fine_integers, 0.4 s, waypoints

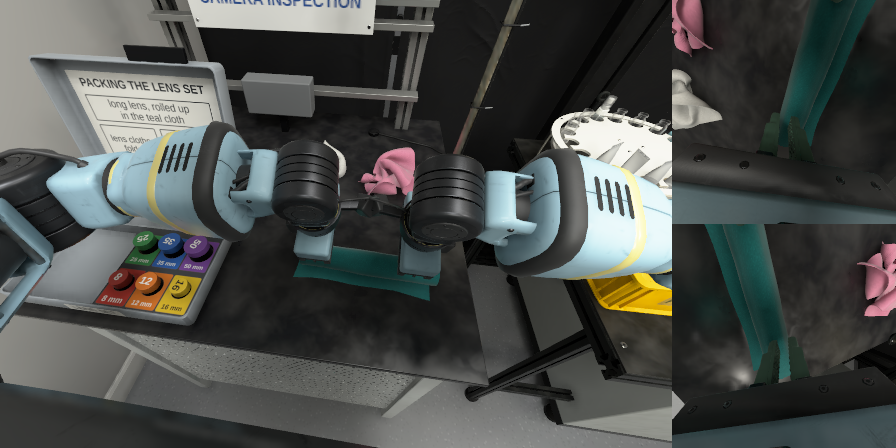R 490 -70 59, 32 2 -95, 95 -2 32, 14. L 496 70 59, 33 -2 -94, -94 1 -33, 14. Base. Head 8 50. Camera 206 11 458, 64 9 -77, 14 -99 0
48994,-6985,5914,20645,20353,3609,1373,49568,7018,5918,-20315,20570,-3653,1350,0,0,0,1398,8716

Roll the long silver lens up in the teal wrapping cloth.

49119,-6971,5605,20644,20350,3613,1373,49710,6987,5621,-20319,20565,-3658,1350,4,17,3,1390,8716
